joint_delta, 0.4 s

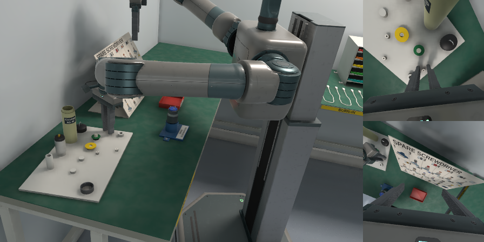R joints 117 60 -90 110 -69 107 -127, 507 -362 327, 0 0 -100, 0 -100 0, 128. L joints 92 9 -106 89 -88 74 -57, 594 -39 25, 0 0 -100, 69 -73 0, 22. Torso joints 615. Camera 440 1066 701, -10 -87 -49, -99 7 8

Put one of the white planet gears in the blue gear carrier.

R499501500501499499500500 L497501500499499499499500
